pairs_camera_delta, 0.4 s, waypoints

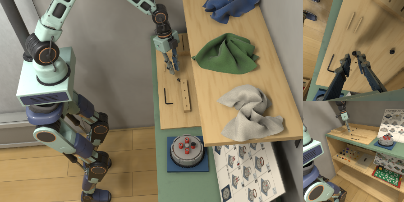R 103 -150 1623, 25 73 64, 72 -58 37, 21. Base. Camera 2109, -9 -63 -77

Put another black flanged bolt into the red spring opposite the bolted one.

position x=+1 y=+2 z=+7 rotation rx=-0.3 ry=-2.5 rz=-1.8 | base forward=+0 left=+0 turn_left=+0.0
